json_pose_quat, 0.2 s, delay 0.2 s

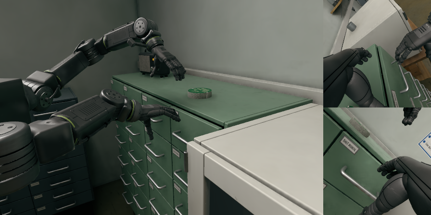R 506 278 138, 33 33 -88, 63 62 47, 81, tips 13 -11 103, 18 89 104, 3 90 105, -11 90 102, -23 86 87. L 485 390 275, 0 0 -100, -87 50 0, 81, tips 13 27 92, 18 -106 92, 3 -107 94, -10 -107 91, -25 -103 73. Camera 710 -360 414, -29 91 -30, 96 29 -5
{"right": {"position": [0.506, 0.278, 0.138], "rotation": [0.093, 0.372, 0.896, 0.222], "gripper": 0.081, "thumb": [0.013, -0.011, 0.103], "index": [0.018, 0.089, 0.104], "middle": [0.003, 0.090, 0.105], "ring": [-0.011, 0.090, 0.102], "little": [-0.023, 0.086, 0.087]}, "left": {"position": [0.485, 0.390, 0.275], "rotation": [0.001, -0.499, 0.867, 0.000], "gripper": 0.081, "thumb": [0.013, 0.027, 0.092], "index": [0.018, -0.106, 0.092], "middle": [0.003, -0.107, 0.094], "ring": [-0.010, -0.107, 0.091], "little": [-0.025, -0.103, 0.073]}}

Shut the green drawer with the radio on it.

{"done": true}
